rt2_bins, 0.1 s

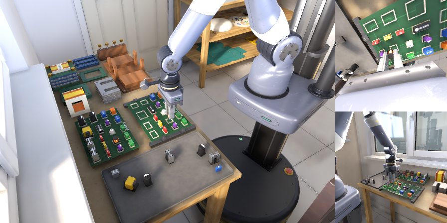R 403 -168 63, 1 0 -100, -28 -96 0, 16. Base. Camera 832 337 655, -48 -58 -66, -76 65 -2

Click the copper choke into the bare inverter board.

0 127 127 123 127 129 131 255 128 128 128
